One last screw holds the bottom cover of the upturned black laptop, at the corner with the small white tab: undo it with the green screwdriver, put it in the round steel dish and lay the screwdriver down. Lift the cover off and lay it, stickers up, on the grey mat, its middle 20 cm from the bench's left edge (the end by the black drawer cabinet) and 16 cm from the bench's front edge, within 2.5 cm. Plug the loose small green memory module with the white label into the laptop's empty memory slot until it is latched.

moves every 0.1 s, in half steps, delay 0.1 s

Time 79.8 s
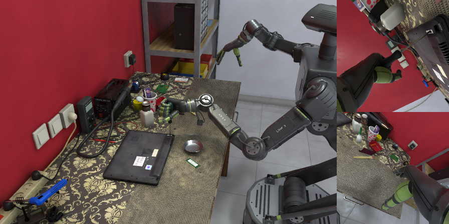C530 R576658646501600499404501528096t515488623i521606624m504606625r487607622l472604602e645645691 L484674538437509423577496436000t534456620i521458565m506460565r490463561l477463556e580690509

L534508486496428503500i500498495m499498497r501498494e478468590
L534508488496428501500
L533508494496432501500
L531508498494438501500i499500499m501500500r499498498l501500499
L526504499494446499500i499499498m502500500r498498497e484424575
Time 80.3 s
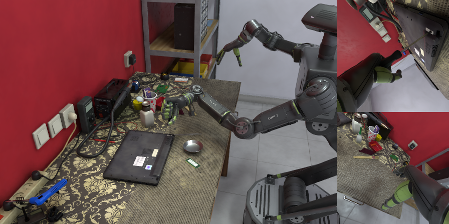C530 R576658646501600499404501528096t515488623i521606624m504606625r487607622l472604602e645645691 L495674535496509400600497496000t534456620i521458564m505460564r491463560l477463555e574677533

L520492499496464499500m502500500r498497496l501500498e484436546
L510482497496482499500i500498497m502499499l501499497e490458519
L502474496498500502500i501498496m501499498r500498495l501498496
L495476495500518502500i501498495m499499497r502498494l501497496
L484488496500540500500
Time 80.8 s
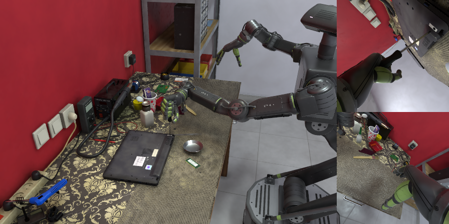C530 R576658646501600499404501528096t515488623i521606624m504606625r487607622l472604602e645644691 L498671535512507401599497512000t534456620i521458564m507460564r490463560l477463555e572670535

L476496499500556498500
L474500499500562498500i500499499m498500500r499498498l501499500
L467500506500578500500m498499500
L460500515500596500500i499498498r498497497l501499499e521538364
L461498523500606500500i499498497m499499498r499497496l501499497e523514352
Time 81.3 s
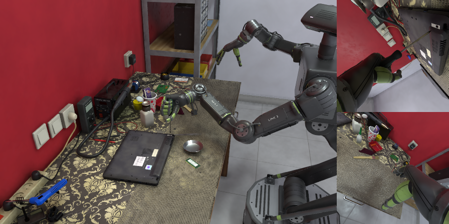C530 R576659646501600499404501528096t515488623i521606624m504606625r487607622l472604602e645645691 L488671537455507411589496455000t534456620i521458565m504460565r490463561l477463556e576685508

L466498532500608498500i499498496m501499498r500498495l501499496e520488355
L475498537502602498500i500498495m502499497r501498494l501498495e514460371
L483498538502594498500e502430385
L489496537502586498500e488400408
L495496526502568498500i501500499m499500500r500499498l501499500
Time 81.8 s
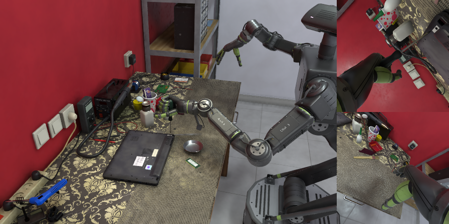C530 R576658646501600499404501528096t515488623i521606624m504606625r487607622l472604602e645645691 L479671552401507491509495401000t534456620i520458564m506460564r490463560l477463555e577672476

L498492514504548499500i502500499r500498497
L500494512502540498500i502499498r500497496
L498494512502538498500i501498497m500499498l501498498
L497494510502538498500i500498496r500498495l501498496e474414515
L500494512500542500500i499498496m501499497r499498494l501498495e476440527
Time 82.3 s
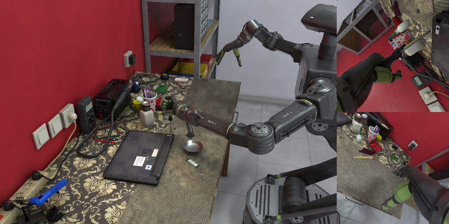C530 R576658646501600499404501528096t515488623i521606624m504606625r487607622l472604602e645644691 L479670558405507531469497405000t534456620i522458565m505460565r490463560l477463556e572648471

L510494519498550500500e475462539
L515496522500556498500i499500499m500500499r500499498l501500499
L515498524500558498500r500498498l501499499
L512496520498546500500i499499498r501497497
L509496511498522500500i500498497m500498499l500498498
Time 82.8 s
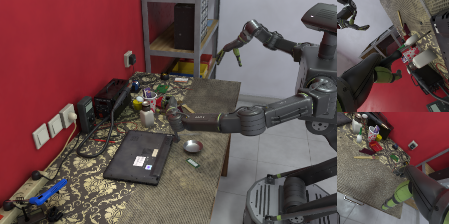C530 R576658646501600499404501528096t515488623i521606624m504606625r487607622l472604602e645644691 L482670564428507569431496428000t534456620i520459565m505460565r490463561l477463556e565643486

Li500498496m500498498r501497495l500497497
Lr500498494l501498496
hold
hold
L502508502i501500499m500500499r499499498l501500499
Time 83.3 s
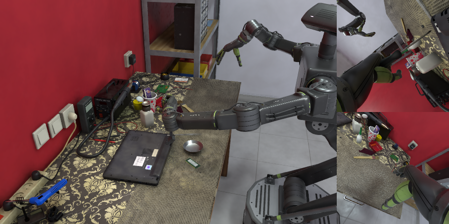C530 R576658646501600499404501528096t515488623i521606624m504606625r487607622l472604602e646644691 L483670565431508572427496431000t534456620i520458564m505459564r491463560l477463555e564643487

L502516502i501499498r499498498
L502518500m501501499r499497497
L502514498502500500500i501498497m501500498r499497496l502498498
L502508498i500498496m501500497r500498495l502498497
Lm500499497r500498494l502497496
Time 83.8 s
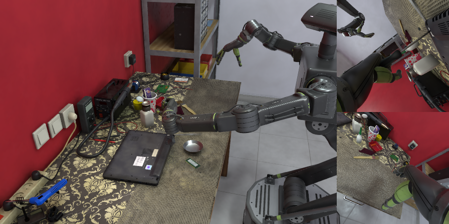C530 R576658646501600499404501528096t515488623i521606624m504606625r487607622l472604602e645644691 L483673565431507572427497431000t534456620i521458565m506460564r490463561l478463556e564646489

hold
hold
L497508496500484502500i500500499m499499500r500499498l500500499
L494510487500466502500i500499498r500498498
L491508477502450502500m499498500r501497497l499499498
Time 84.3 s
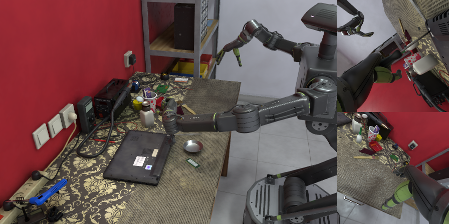C530 R576658646501600499404501528096t515488623i521606624m504606625r487607622l472604602e645644691 L481674564423509564436496423000t534456620i521459565m505460565r490463561l477463556e566645483

L489508472504440502500i499498497m500498499r501497496l500498497
L493508473502444502500i499498496m501498498r501498495l500498496
L499510480500456502500m501499497r500498494l502497496
L500510484499462504500
L500510484500464502500
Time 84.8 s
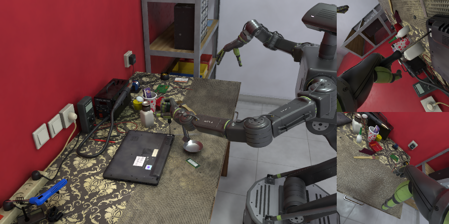C530 R576658646501600499404501528096t515488623i521606624m504606625r487607622l472604602e645644691 L478674557404508527473496404000t534456620i520458564m506459564r491463560l477462555e573653472

L500510482500462502500i502499499m500501500r499499498l502500500
L503510480501460504500i503499498m500501499r499498497
L503510476502456502500i503498497r499497496
L503510474502448502500i502498496m499499498l502500498e526602552
L508510471499438504500i500498495m499499497r500498495l501499497
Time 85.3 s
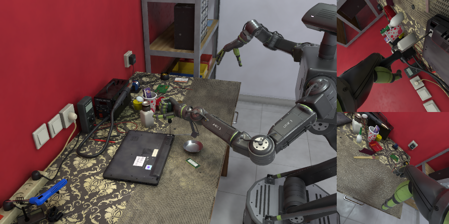C530 R576658646501600499404501528096t515488623i521606624m504606625r487607622l472604602e645644691 L478674551401509490509496401000t534456620i522458565m505460565r490463560l477463556e579677478

L514510468499430504500i498498495m500498497r501498494l501498496
L518510466499426504500
L522510469499424504500
L526510473499426504500i500499499m501500500r500498498l501499499
L529508477498426504500
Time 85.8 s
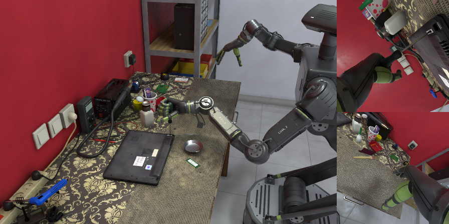C530 R576658646501600499404501528096t515488623i521606624m504606625r487607622l472604602e645645691 L483674539431509428572497430000t534456620i521458564m505460564r490463560l477463555e581691503

L531508482496426501500i500498498r499497497l501498499e482482592
L532508486496426501500i500498497m500499499r499497496l501498498e477464588
L534508488496428503500i500498495m500499498r499498494l501498497
L533508492496432501500m499498497l501498496
L531508496496436501500
